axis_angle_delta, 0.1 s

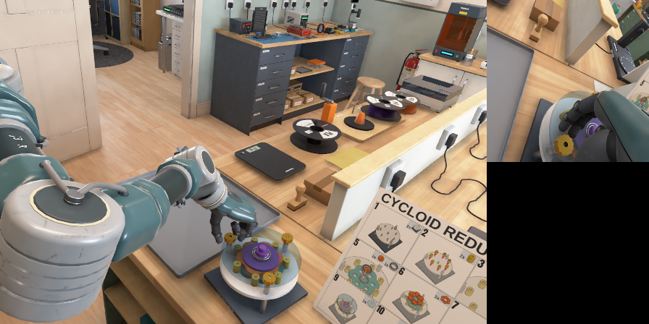R 397 -382 122, -1 0 -100, 94 -34 -1, 31, tips 15 23 125, 24 70 126, 7 70 126, -10 40 66, -22 39 59. Base. Camera -46 -775 659, 65 56 -51, 70 -70 12

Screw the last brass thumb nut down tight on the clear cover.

position: 0.0 0.0 0.0; rotation: 0.12 0.08 -0.99 0.5; gripper: 2.2; thumb: 0.0 0.6 0.0; index: 0.0 -0.6 0.0; middle: 0.0 -0.6 0.0; ring: 0.0 0.0 0.0; little: 0.0 0.0 0.0
base: 0.0 0.0 0.0
